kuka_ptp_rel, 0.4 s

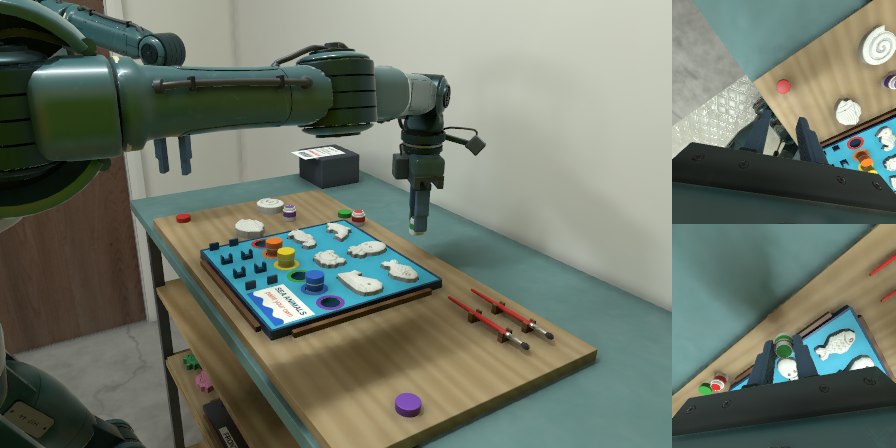R joints 89 9 -102 39 -82 82 61, 628 -127 87, 0 -1 -100, -52 -85 0, 25. L joints 115 63 -119 127 95 -78 101, 357 250 135, 0 0 -100, 64 -77 0, 35. Torso joints 391. Base. Camera 3 -742 431, 55 75 -38, 81 -59 1

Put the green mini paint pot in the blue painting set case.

R: PTP_REL {A1 3.97, A2 12.09, A3 -1.62, A4 31.12, A5 -1.63, A6 -2.39, A7 25.02}
R: GRIP(16.8)
L: PTP_REL {A1 -0.05, A2 0.01, A3 -0.03, A4 0.03, A5 -0.08, A6 0.06, A7 0.03}
